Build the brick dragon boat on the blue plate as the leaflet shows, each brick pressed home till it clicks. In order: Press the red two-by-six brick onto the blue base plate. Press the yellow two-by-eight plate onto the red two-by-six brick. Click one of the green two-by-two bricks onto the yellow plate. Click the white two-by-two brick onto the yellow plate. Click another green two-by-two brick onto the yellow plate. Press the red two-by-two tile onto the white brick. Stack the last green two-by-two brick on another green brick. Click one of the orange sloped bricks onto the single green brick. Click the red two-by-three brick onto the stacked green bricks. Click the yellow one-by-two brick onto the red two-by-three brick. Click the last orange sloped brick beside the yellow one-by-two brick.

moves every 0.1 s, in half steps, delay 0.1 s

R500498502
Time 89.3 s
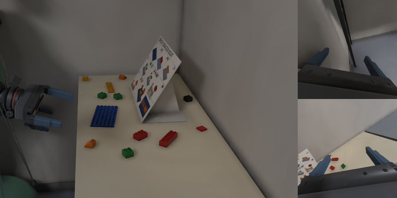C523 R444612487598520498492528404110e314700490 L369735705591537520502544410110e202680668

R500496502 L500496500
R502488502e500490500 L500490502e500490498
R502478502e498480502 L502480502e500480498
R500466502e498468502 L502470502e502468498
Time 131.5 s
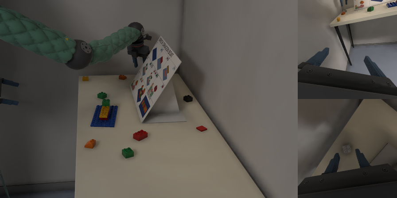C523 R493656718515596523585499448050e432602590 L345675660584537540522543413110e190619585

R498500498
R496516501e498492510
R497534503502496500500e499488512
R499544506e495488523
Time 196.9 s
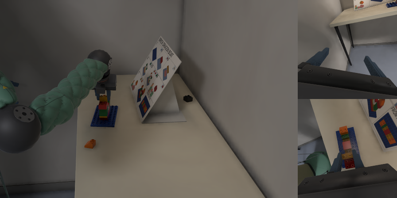C523 R458648590500587550600500500031e422604443 L345675660584537540522544413110e190619586

R498502500500500500510
R498498502500500500519
R498496502
hold
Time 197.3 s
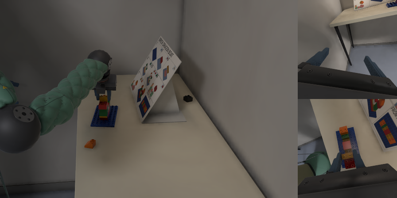C523 R458648590500587550600500500045e422604443 L345675660584537540522544413110e190620586

hold
R496492499
R498474500498502500500
R498454500498506500500
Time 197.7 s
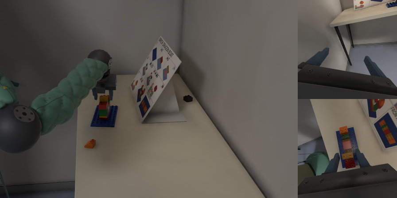C523 R458647590500587550600500500050e422604443 L345675660584537540522544413110e190619586

R498454491498516500500
R496470481498526500500
R494484472496534501500
R492496465494536501500
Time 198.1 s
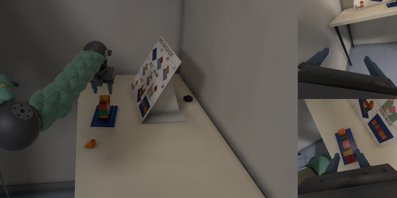C523 R458640588506587548599500488050e422601441 L345675660584537540522544413110e190619586

R492502463496536501500
R494506464496536501500
R493506466496536501500
R493508466496536501500
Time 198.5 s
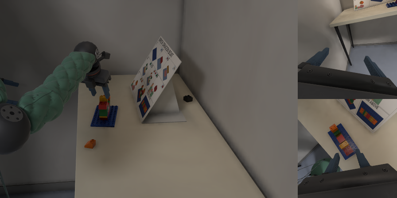C523 R457640579518589541591500459050e418600436 L345675659584537540522544413110e190619586

R492510465495536503500
R490512463495536503500
R490512463495538503500
R492510465495536503500
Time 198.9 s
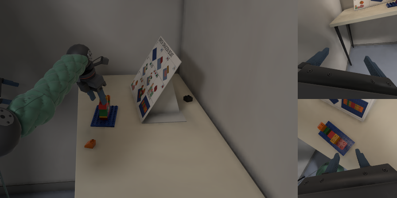C523 R455643571526591532577500436050e414600433 L345675660584537540522544413110e190619586

R492510465495536503500
R492512463495536503500
R490512465497536503500
R490512465497536503500
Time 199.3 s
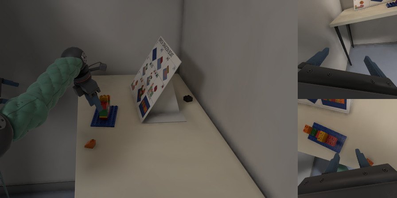C523 R454646564531593522557500418050e410602430 L345675660584537540522544413110e190619586

R490512465497536503500
R490512465497536503500
R490512465497536503500
R490512465497538503500
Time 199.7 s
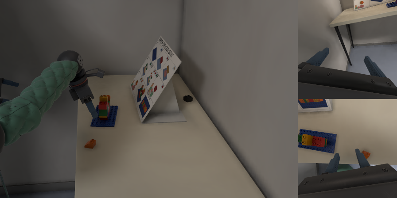C523 R452649556533594512533500406050e406603428 L345675660584537540522544413110e190619586

R488512464499536506500
R488510464499536506500
R488512464499536504500
R490512465499536504500
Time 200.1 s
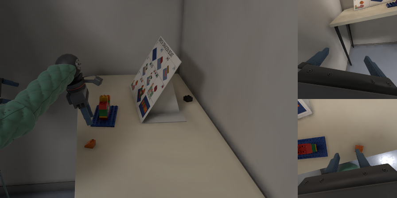C523 R450652548531595502507500400050e402605426 L345675660584537540522544413110e190620586

R489510467499534504500
R489510469499532504500
R489508475499528504500
R490506479500522502500
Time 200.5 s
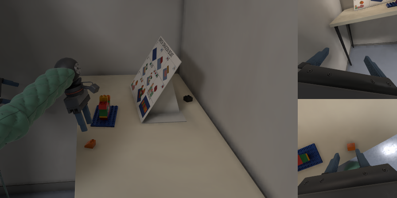C523 R448655541528596495482500402050e397606424 L345675660584537540522544413110e190620586

R494502488500512500500
R497498497500504500500
hold
hold
R502516498
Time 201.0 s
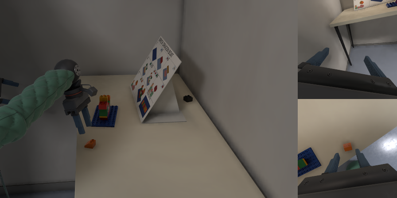C523 R448656539527596493474500403050e396606424 L345675660584537540522544413110e190620586

R507536495500498500500
R512548494500496500500
R513548495
R513542497
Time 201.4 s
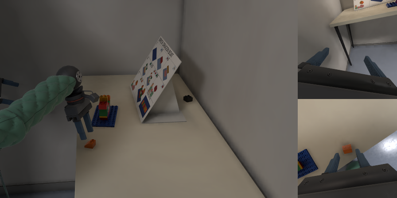C523 R449663538526596493476500403050e394607424 L345675660584537540522544413110e190620586

R509530498
R502516498
R498506502
hold
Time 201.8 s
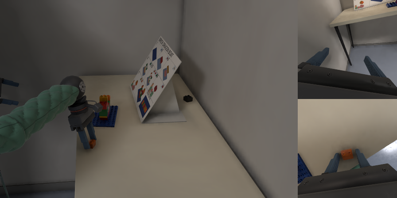C523 R452670537527596493476500403050e393609424 L345675660584537540522544413110e190620586

hold
R498496500500500500460
R498496500500500500460
R498496502500500500460
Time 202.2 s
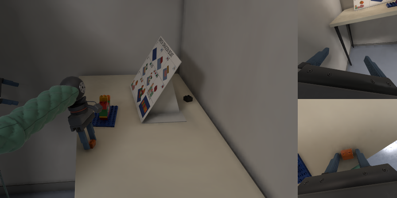C523 R452671537527596493476500403044e393609424 L345675660584537540522544413110e190620586

R498496502500500500490
R498498502500500500490
R498498502500500500490
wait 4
R498470500
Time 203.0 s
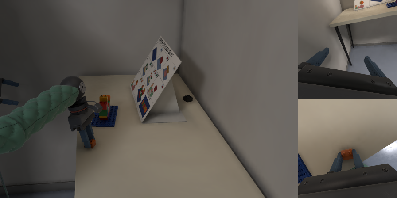C523 R452671537526596493476500403031e393609424 L345675660584537540522544413110e190620586

R500446502500496500500
R499440504500484500500
R499448506500472500500
R500450508500464500500
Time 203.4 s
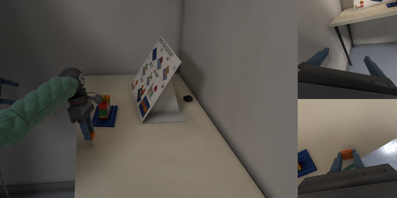C523 R452663538527596495481500402031e395605423 L345675660584537540522544413110e190620586

R500452508500462500500
R499452512500462500500
R500452516500464500500
R500452518500462500500
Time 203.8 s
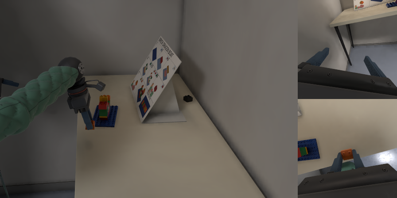C523 R452652540527596503511500401031e400596419 L345675659584537540522544413110e190620586

R501454523500462500500
R502458527500462500500
R503460531500462500500
R502464535502462500500
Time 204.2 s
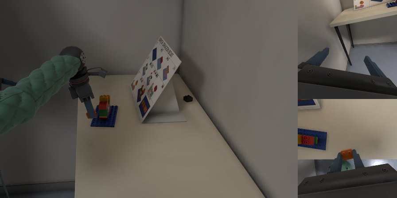C523 R453643545525596510539499408031e404591419 L345675660584537540522544413110e190620586

R501468539502462500500
R503472542500462500500
R504478546500462500500
R505486548500464500500
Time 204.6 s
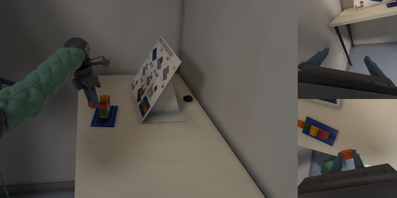C523 R454637552522596516560500420031e409591423 L345675660584537540522544413110e190620586

R505492548500462498500
R503494548500462500500
R503496548500462500500
R505498548502464500500
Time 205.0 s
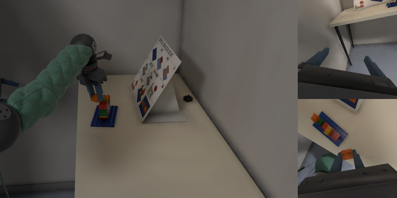C523 R455635563516596522582500443031e415596430 L345675660584537540522544413110e190619586

R505500548502464500500
R503500548500462500500
R503502548500462498500
R504506546500464498500
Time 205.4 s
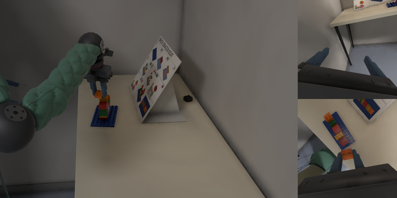C523 R457636573509596526595500468031e420601439 L345675660584537540522544413110e190619586

R502510544500464500500
R500516535500466500500
R499522522500470500500
R498528510500480500500
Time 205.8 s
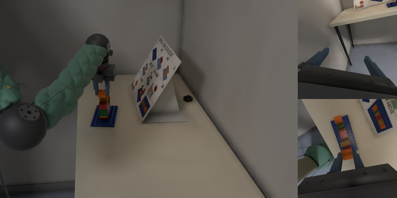C523 R458640582502596527600500493031e425604446 L345675660584537540522544413110e190619586

R497528503500490500500
R498518502
R498506502
hold
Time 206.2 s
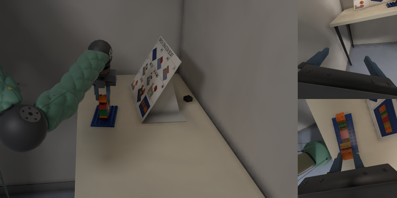C523 R458645582500596527600500500031e425605448 L345675659584537540522544413110e190619586

hold
hold
R497500503
R497502505
R497502505
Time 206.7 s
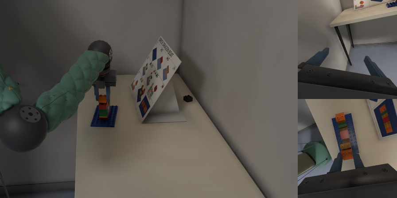C523 R458645583500596527600500500031e424606448 L345675660584537540522544413110e190619586

R499502504
R498504502
R498506502
R498508502
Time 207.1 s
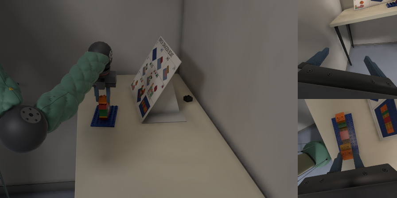C523 R458647583500596527600500500031e424606448 L345675660584537540522544413110e190619586

R498510502
R498512500
R498516500
hold
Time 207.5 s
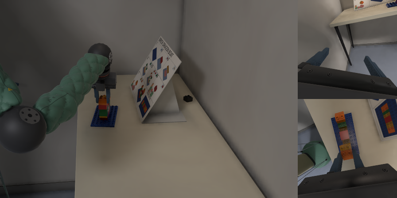C523 R458648583500596528600500500031e424607448 L345675660584537540522544413110e190619586

R498512502
hold
hold
R498504502498500500510
R498498502498500500519
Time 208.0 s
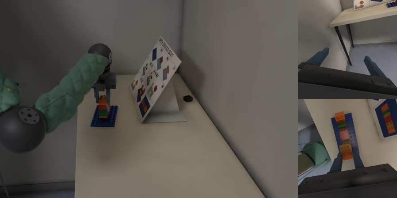C523 R458648583500596528600500500031e424607448 L345675659584537540522544413110e191620586

hold
hold
R496494499500500500500
R496490499500500500527
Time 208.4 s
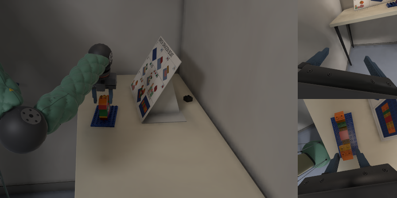C523 R458648583500596527600500500050e424607449 L345675660584537540522544413110e190619586

R498470500
R498446500502500500500
R499422496506500499500
R497412487508500500500
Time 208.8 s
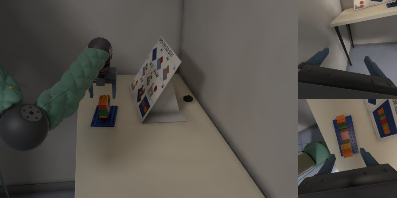C523 R458641583500596528600500500077e425605448 L345675660584537540522544413110e190619586

R497410469510500500500
R498418448513500499500
R496434427515500499500
R495452413514500501500
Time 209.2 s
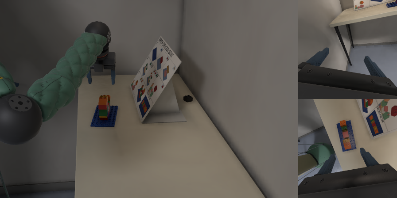C523 R458623575501593536600499500077e424595439 L345675660584537540522544413110e190619586

R498472411512500501500
R499484414512500501500
R499490426510500500500
R498492444506500499500
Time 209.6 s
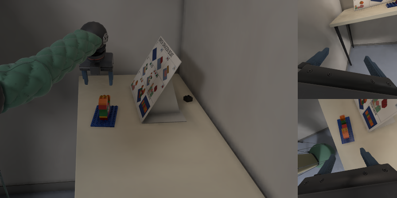C523 R458618555500589545600500499077e413573417 L345675659584537540522544413110e190619586

R498494471
R498496491502500500500
hold
hold
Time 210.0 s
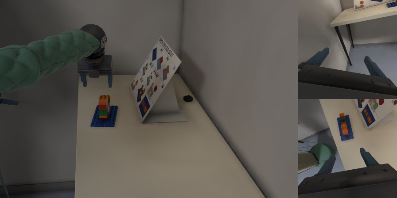C523 R458617550500588547600500499077e408560410 L345675660584537540522544413110e190620586

hold
hold
hold
hold
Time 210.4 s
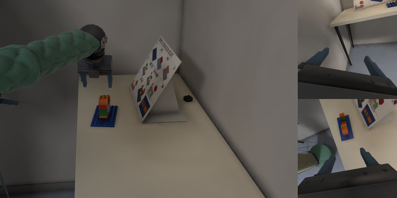C523 R458617550500588547600500499077e408560409 L345675659584537540522544413110e190619586

hold
hold
hold
hold
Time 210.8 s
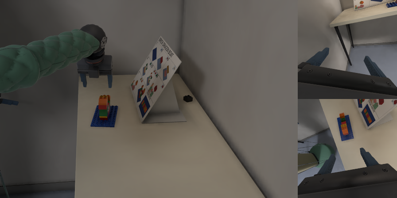C523 R458617550500588547600500499077e408560409 L345675660584537540522544413110e190620586

done
